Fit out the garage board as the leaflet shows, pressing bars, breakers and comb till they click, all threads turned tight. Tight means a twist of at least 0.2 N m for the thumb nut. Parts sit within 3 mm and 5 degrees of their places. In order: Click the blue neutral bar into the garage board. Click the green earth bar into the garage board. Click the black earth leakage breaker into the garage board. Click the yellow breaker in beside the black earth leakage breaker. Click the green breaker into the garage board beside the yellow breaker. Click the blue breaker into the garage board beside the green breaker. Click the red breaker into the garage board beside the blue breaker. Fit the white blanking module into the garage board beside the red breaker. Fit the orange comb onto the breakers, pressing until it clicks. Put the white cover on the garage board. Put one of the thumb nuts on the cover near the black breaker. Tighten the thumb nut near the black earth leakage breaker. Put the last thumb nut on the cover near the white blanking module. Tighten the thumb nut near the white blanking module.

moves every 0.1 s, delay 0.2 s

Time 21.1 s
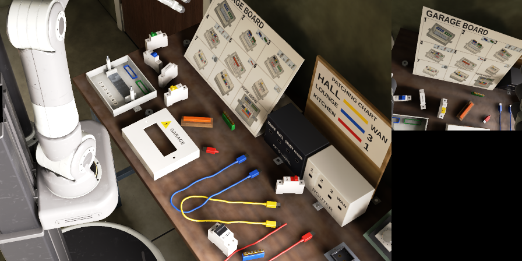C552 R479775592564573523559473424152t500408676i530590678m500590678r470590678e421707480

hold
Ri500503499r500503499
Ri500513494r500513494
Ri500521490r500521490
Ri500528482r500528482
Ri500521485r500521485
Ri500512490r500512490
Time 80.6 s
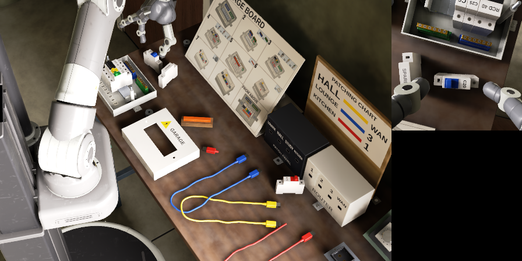C552 R466853617478595479430500571070t500452676i530625656m500546678r470624657e442748549

R500522500t500512500m500488500
R500509500t500512500m500488500
R500502499t500501500i500499501m500498500
Rt500505499i500497502m500493498r500498502
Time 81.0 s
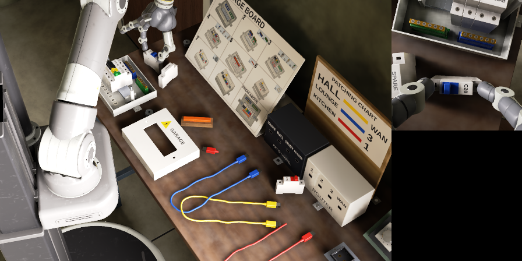C552 R466860617477595479431500573052t500460676i530625656m500536678r470624657e443751551

Rt500508498i500493506m500488496r500493506
Rt500513496i500493506m500481494
Ri500492506r500492506
Rt500512497i500492506r500492506
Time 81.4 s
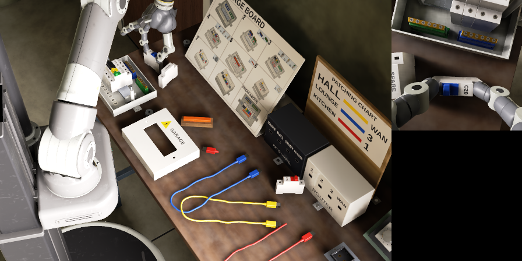C552 R466861617477595479431499573041t500465676i530622659m500530677r470623659e444751551

Ri500492506r500492506
Ri500492505r500492505
Ri500492505r500492505
Ri500492505r500492505
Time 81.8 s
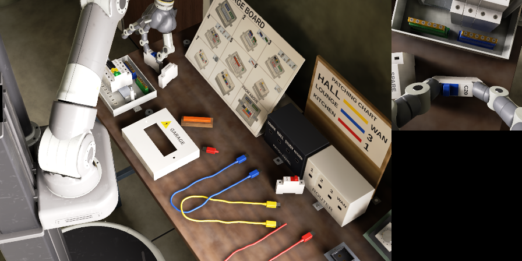C552 R466861617477595479431499573039t500467675i530613666m500529677r470613666e443751551

R500498500i500492505r500492505
R500492500i500492505r500492505
R500482499500501500500i500493504r500494503
R499466498500503500500
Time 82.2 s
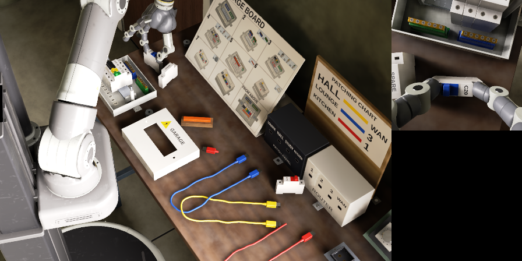C552 R466861617477595479431499573039t500467675i530604672m500529677r470604672e443751551

R497454496500507500500
R493453489499516500500r500497501
R488459483499526500500e485467473
R485473479500534500500e481466470
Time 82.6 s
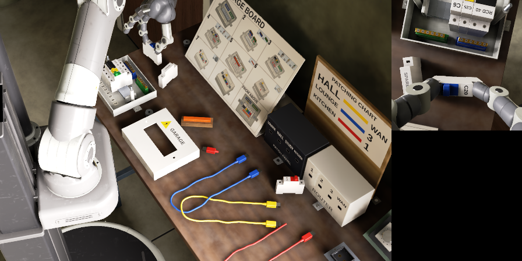C552 R465847616476595481436499576039t500467675i530597676m500529677r470598675e442744547

R483486477500538501500e481468468
R483495476499538501500
R483498476499538500500
R482499476500539500500
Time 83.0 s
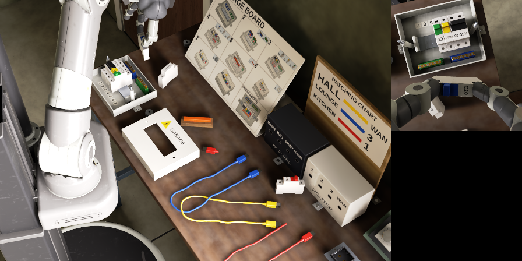C552 R458835608470595494480499598039t500467675i530597676m500529677r470595676e435729533

R482499476500539500500
R482499476499539500500
R482500477499538500500
R483503479500534500500
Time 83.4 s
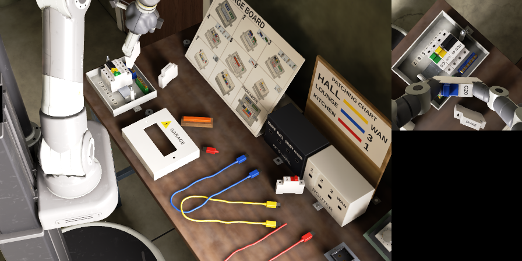C552 R452834599471595511532499595039t500467675i530597676m500529677r470595676e427717517

R486507482500529500500
R492510489500518500500
R496511495499508500500
R499507498
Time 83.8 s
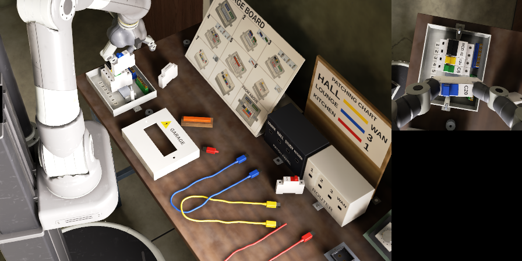C552 R444836589482595525580500560039t500467675i530597676m500529677r470595676e422711500

hold
hold
hold
R499512501t500515496i500501499m500477493r500502499
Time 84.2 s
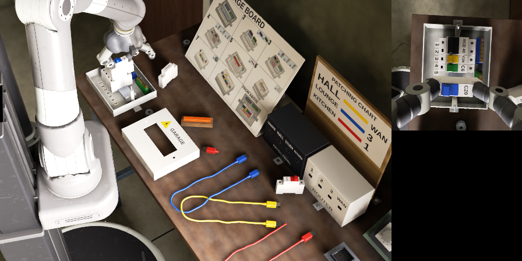C552 R443839587484595526585500553039t500467675i530597676m500529677r470595676e422711500

R499524501t500529489i500503498m500458481r500505498e496506520
R500529501t500542480i500502498m500441464r500504498e496507522
R499527500501501499500t500543479i500499500m500441463r500501500e499507520
R499522500m500441463r500497501
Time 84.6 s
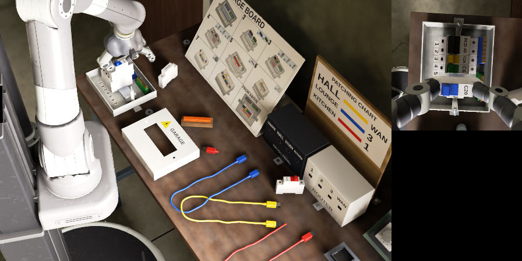C552 R442845588483595526584500554039t500467675i530598675m500529677r470597675e421712505

R499517502i500497502
R499514502r500497501
R500510500
R499508499
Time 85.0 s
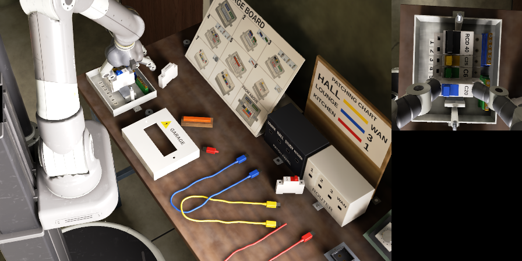C552 R442855588484595526585499553037t500468675i530597675m500529677r470596676e421715513

R500507500
R500508500
R500508500
R500511500
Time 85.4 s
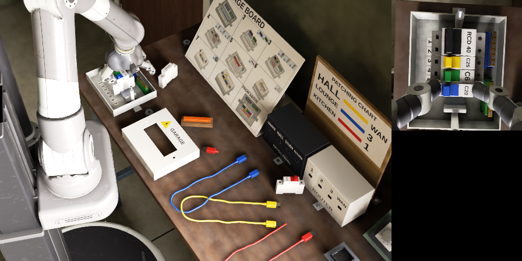C552 R442859588485595526585499553037t500468675i530596676m500529677r470595676e421717516

R500513501
R500514501
hold
hold
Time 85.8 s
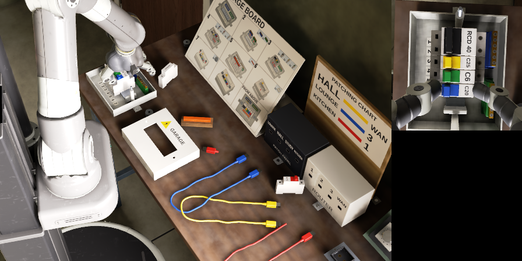C552 R442860588484595527585500553037t500468674i530596676m500529677r470595676e422717518

R500506500t500537484i500498500m500445469r500498501
R500499500t500533488m500452476
R499498500t500527491m500458482
R499498500t500525492m500463484
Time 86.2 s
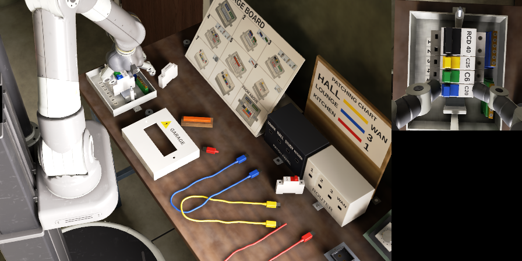C552 R442860589484595526585500553037t500468674i530594677m500529677r470595676e422717517

Rt500520495i500497501m500470489r500496501
Rt500516496i500498501m500476492r500497501
Rt500512497i500499501m500482495r500499500
R499500500t500504499i500501500m500493499r500502499
R499501500t500499500m500500499r500503499
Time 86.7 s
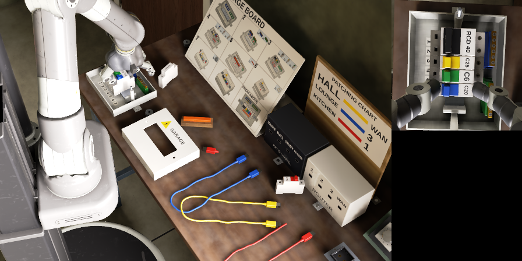C552 R442860589485595526585499553039t500467675i530592677m500530678r470591677e422717516

Rt500498500i500501499m500501500
R499501500t500497500m500502500
R499498500t500495500m500503500
R499494500t500489500i500514493m500510500r500514493
R500486499t500491501i500523488m500511500r500517491
R501480499t500494501i500520489m500508500r500517490
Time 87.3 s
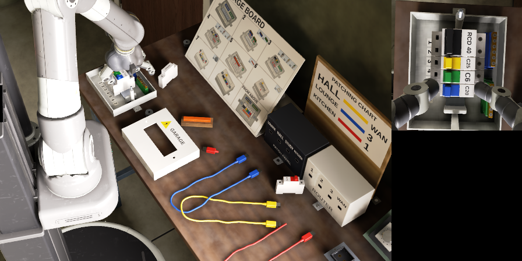C552 R442859589484595526585499553045t500465675i530593676m500533678r470594676e422717516

R501485500i500516490m500503500r500516489
Ri500512491r500514490
Rm500499500r500511492
Ri500505495r500506495
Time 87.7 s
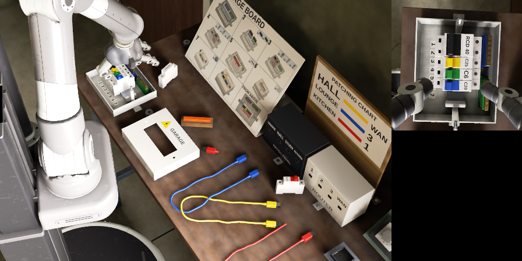C552 R441853588485595527585499553063t500456676i530617663m500542678r470615664e421714511

R501499499t500495500m500504500
R502493500500501500500i500503497r500501499
R505486500499503500500t500496500i500503497r500504497
R514480499497511499500i500503497
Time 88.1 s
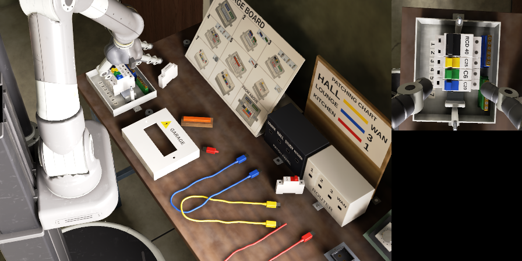C552 R442853588485595526585499553063t500456676i530621660m500542678r470622659e421714511

R526477499495519498500i500503497r500502498
R538484496493527498500i500503497r500501499e491501500
R547494490491533498500i500503497e490505512
R549499482490535499500e493507516
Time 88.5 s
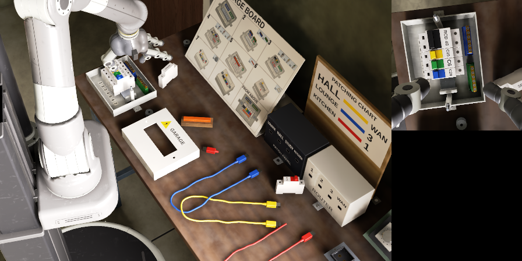C552 R451843588492597524594500533070t500452676i530619662m500546678r470625657e420712506

R550500476490536500500i500503497e495508518
R550500471490536501500i500503497e498510522
R549501469490536502500
R549501468491535503500
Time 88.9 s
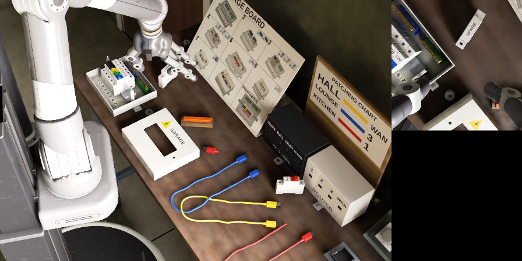C552 R470843580501599513599501486070t500452676i530617663m500546678r470625657e417715512

R550501465492535505500i500506495
R548500463493535506500i500506495
R547500462493535507500
R545501461494535508500i500505496
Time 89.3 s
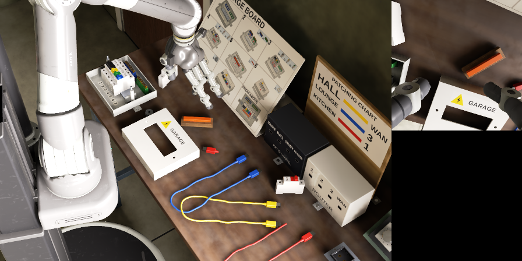C552 R494843563497600498572501430070t500452676i530616664m500546678r470625657e421721524

R544501459496535508500i500505496
R542501458497535508500i500505496
R540501457499535509500i500504496e548521507
R539501457500535509500i500503497
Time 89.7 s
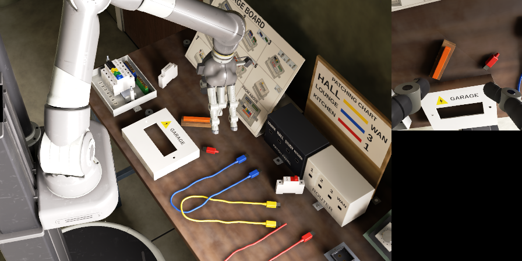C552 R514843546482598496524500403070t500452676i530621660m500546678r470625657e437729533

R537500457501535509500
R534500457503535509500
R532501457504535508500
R530501458505535508500
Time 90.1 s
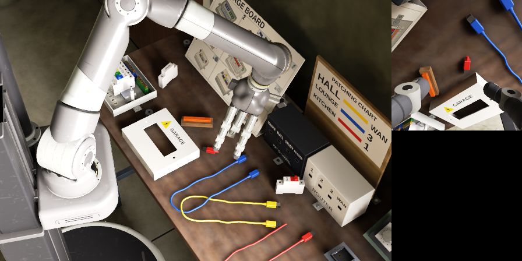C552 R531843527469594510469500405070t500452676i530624657m500546678r470625657e459738533

R528501459506535507500
R529501460507535506500
R531500461508535505500
R534502463508535504500e531518477
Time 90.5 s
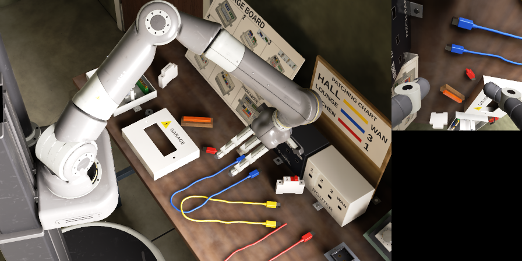C552 R544843509470589535424500435070t500452676i530624657m500546678r470625657e479745523

R536505466508534502500
R532514472507530501500
R525522478506523500500
R515522487504514499500
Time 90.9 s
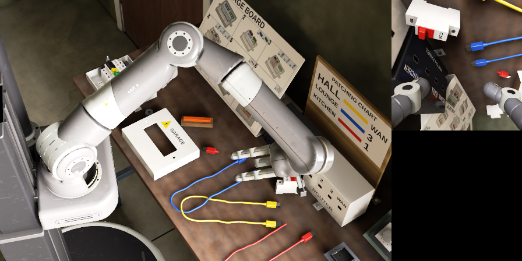C552 R560845493490582557401499483070t500452676i530624657m500546678r470625657e493752512

R506517495501506499500
R501509500
hold
R499500501500500499500
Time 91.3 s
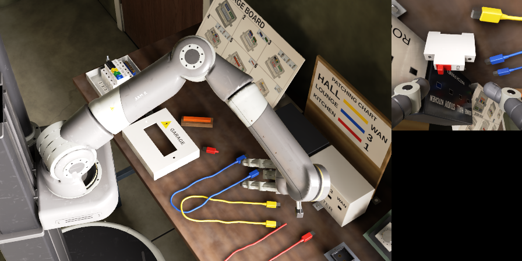C552 R566853488500579562400499501070t500452676i530624657m500546678r470625657e500761509

hold
hold
R504513501t500504500m500496500
R507524501t500512500m500488500
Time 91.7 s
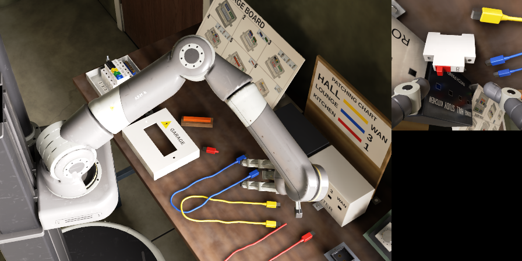C552 R566854489501578562400500502070t500452676i530624657m500546678r470625657e500761509

R507520500t500512500
R505509500t500512500m500488500
R502502500499500500500t500512500m500489500
Rt500504499i500499501m500495499r500499501
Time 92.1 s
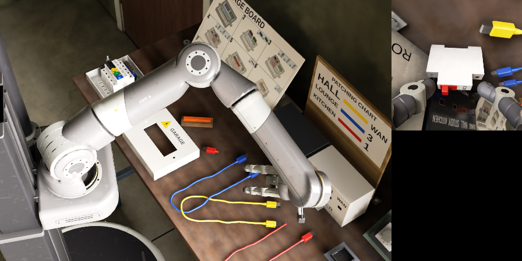C552 R569861489501578562400500501052t500461676i530624657m500536678r470625657e503766509

R501500500t500507498i500494505m500490497r500493506
Rt500509497i500493506m500484495
Rt500510497i500492506m500483495r500493506
Rt500512497i500492506m500482495r500492506
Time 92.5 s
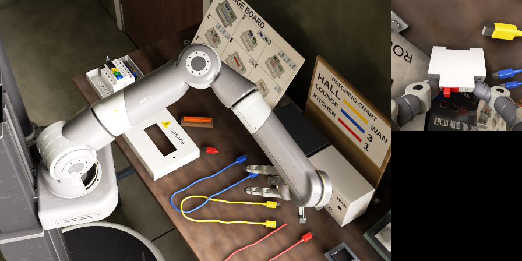C552 R569861489500579561400500501041t500467676i530622659m500531677r470622659e503767509

Ri500492506r500492506
Ri500492505r500492506
Ri500492505r500492505
Ri500492505r500492505
